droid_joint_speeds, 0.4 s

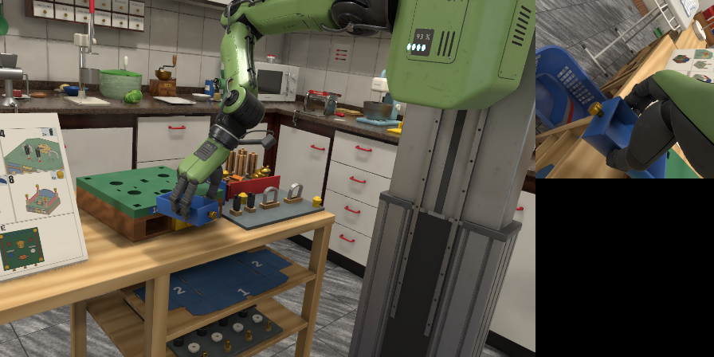R joints -57 84 134 -51 69, 274 -357 913, -9 -25 -96, 99 11 -12, 52, tips 15 14 125, 24 81 125, 6 81 125, -10 43 56. Torso joints 799. Base. Camera 777 290 1225, -71 -65 -28, -69 71 12

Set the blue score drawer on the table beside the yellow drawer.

[0.17, -0.43, -0.12, 0.05, -0.42, 0.61, 0.000, 0.000, 0.000, 0.000, 0.000, 0.000, 0.000, 0.000, 0.000, 0.000, 0.000, 0.000, 0.000, 0.000, 0.000, 0.000]
